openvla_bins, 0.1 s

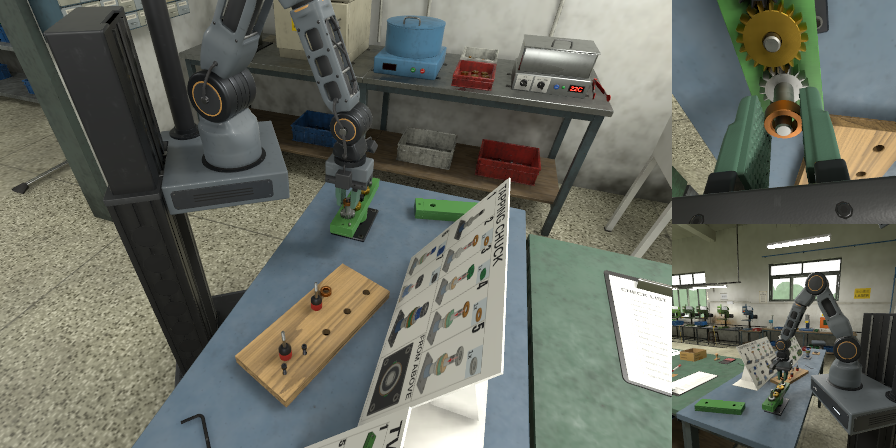R 29 -58 899, -2 78 63, 93 23 -27, 23. Base. Camera 645, 1 -78 -63

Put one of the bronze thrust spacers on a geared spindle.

128 129 129 128 128 128 2 128 128 128
